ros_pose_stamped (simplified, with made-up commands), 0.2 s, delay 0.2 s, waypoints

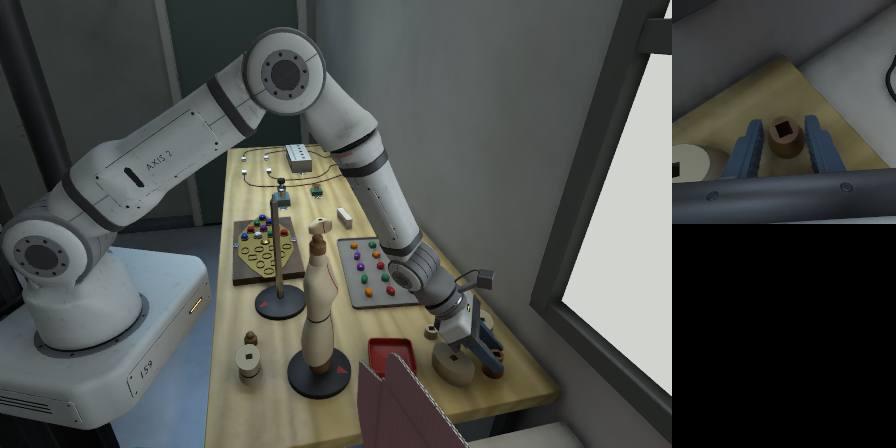R 731 130 38, 71 -11 -69, -16 -99 -1, 37. Base. Camera 536 -408 562, -15 87 -47, 98 18 1
pose: {position: {x: 0.7311, y: 0.1305, z: 0.0378}, orientation: {x: 0.917, y: -0.077, z: 0.390, w: 0.029}}
gripper: {position: 0.0368}
base: {forward: 0.0000, left: 0.0000, turn_left: 0.000}

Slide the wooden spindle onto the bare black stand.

pose: {position: {x: 0.7311, y: 0.1306, z: 0.0382}, orientation: {x: 0.914, y: -0.079, z: 0.396, w: 0.033}}
gripper: {position: 0.0138}
base: {forward: -0.0002, left: 0.0000, turn_left: 0.000}
